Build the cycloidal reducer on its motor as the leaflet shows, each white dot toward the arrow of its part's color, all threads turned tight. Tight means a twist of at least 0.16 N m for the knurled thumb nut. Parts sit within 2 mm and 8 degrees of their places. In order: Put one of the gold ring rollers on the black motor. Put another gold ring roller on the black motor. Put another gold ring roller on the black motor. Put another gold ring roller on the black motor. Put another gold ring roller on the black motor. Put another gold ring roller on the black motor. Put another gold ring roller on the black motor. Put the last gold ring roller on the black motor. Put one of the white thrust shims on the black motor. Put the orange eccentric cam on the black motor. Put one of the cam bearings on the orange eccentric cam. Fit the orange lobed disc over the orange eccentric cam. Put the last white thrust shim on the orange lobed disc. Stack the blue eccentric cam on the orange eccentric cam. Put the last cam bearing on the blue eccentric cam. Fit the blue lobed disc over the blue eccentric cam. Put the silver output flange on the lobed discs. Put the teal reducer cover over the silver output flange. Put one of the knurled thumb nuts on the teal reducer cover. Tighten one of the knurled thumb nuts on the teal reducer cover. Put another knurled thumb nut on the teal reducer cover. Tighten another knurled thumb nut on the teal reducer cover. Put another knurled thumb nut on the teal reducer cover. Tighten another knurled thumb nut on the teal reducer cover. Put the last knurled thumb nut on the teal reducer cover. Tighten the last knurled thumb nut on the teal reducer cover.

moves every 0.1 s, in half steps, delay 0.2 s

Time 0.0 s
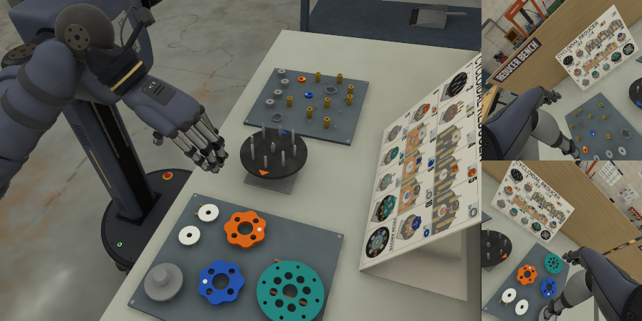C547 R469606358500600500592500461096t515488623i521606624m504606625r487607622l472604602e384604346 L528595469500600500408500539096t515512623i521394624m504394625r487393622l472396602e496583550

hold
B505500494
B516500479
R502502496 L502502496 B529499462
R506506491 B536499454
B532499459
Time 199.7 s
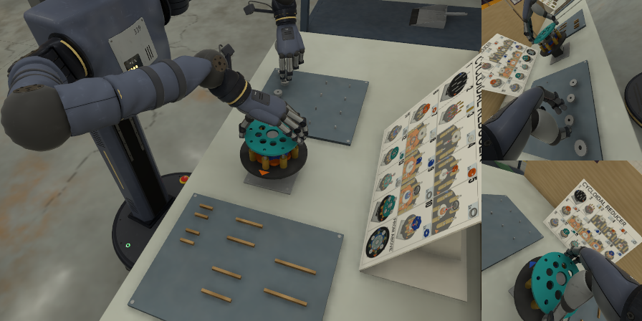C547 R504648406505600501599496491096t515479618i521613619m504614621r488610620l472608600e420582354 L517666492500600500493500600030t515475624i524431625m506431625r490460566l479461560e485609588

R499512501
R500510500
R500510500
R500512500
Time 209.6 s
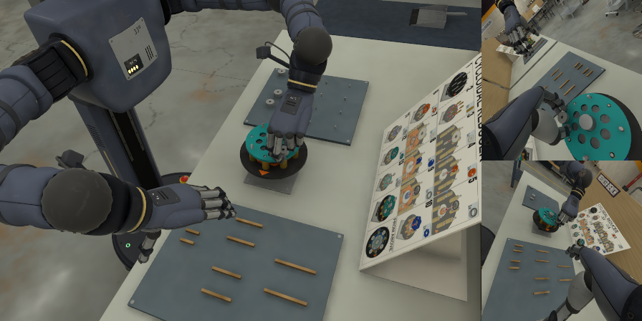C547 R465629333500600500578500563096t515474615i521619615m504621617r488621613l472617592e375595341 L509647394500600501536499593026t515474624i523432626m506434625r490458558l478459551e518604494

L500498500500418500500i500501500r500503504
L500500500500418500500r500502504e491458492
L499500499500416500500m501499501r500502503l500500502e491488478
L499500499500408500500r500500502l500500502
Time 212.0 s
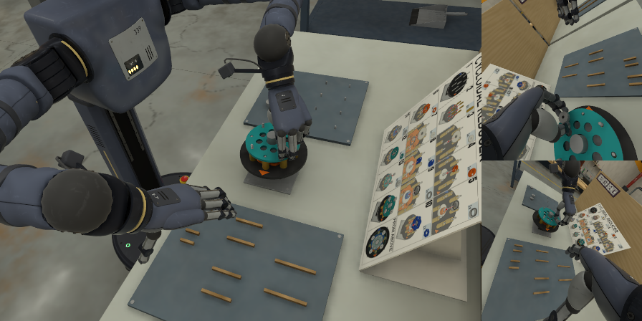C547 R465629333500600500578500563096t515474615i521619615m504621617r488621613l472617592e375595341 L509647394501600501493500600017t515469624i524438626m506437625r490460558l479460553e519602497

L499500501501588501500
L499500501500592500500
L499500501500598500500r499499499l500499499
L499500501501604501500t501488497i499507498
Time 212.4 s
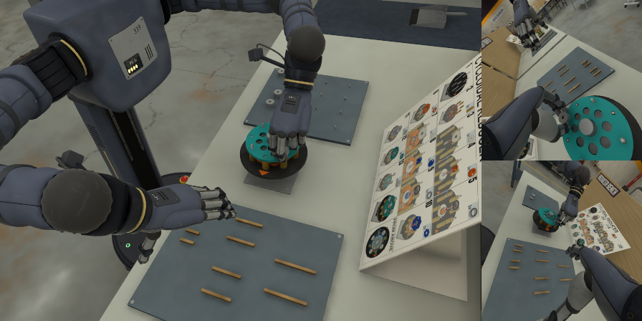C547 R465629333500600500578500563096t515474615i521619615m504621617r488621613l472617592e375595341 L509647394501600500554499584017t514469624i524438626m506437625r490459557l478459552e517610490

L499500501501594501500t500494499i499504499m500503499
L499500501500572500500t501500500i500499500m500499500r501501501l500501501
L499500501499532499500t500501500i500498500m500498500e478484466
L500500503500486497500t500502499i500497500m500496500
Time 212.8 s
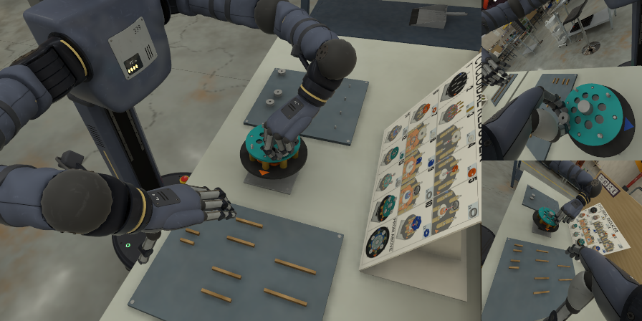C547 R465629333500600500578500563096t515474615i521619615m504621617r488621613l472617592e375595341 L509647394499600500594501533018t514471625i523438626m506437625r490458556l478458551e507610471

L501500504501442499500t500502499i500496500m500496500
L503500503500412500500e555506598
L501498501500400500500i500497500r500500501l501500501
L499498501500400500500r499500504l500500503
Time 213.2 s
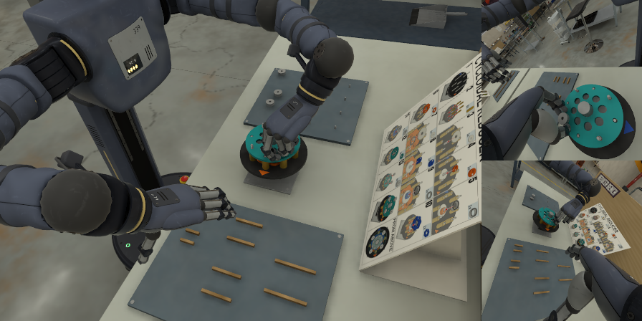C547 R465629333500600500578500563096t515474615i521619615m504621617r488621613l472617592e375595341 L509648394500600501578499562025t514474624i524434626m506433625r491459557l478459552e513610482

L497498500497404500500i500499500r500501504l500501503
L499498499497408500500r500500506
L500498500497412500500r500500504l500500502
L500500500500416500500t501500501r499499503l500500502e500464508
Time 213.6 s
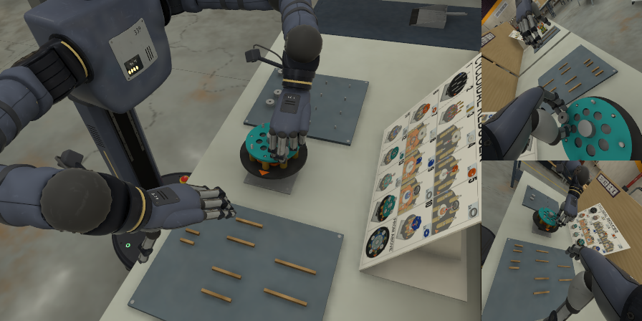C547 R465629333500600500578500563096t515474615i521619615m504621617r488621613l472617592e376595341 L509647394500600501518499598027t514474624i524432626m506433625r491460562l478460555e519604496

L500500500500416500500r500500502e496480493
L499500499500410500500l500500502
L499500499500402500500l501500502
L499498499500396500500l501501502
